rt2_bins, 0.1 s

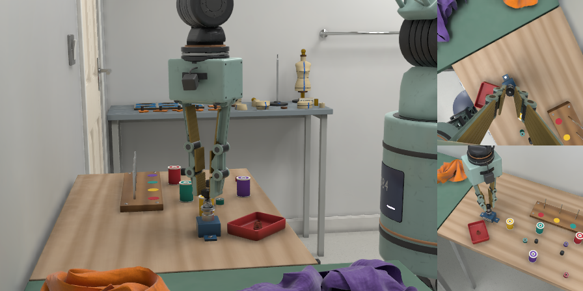R 575 165 101, 0 0 -100, 81 -58 0, 24. Camera 683 1279 389, -11 -98 -19, -99 12 -1

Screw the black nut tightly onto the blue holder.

0 128 128 128 128 128 107 225
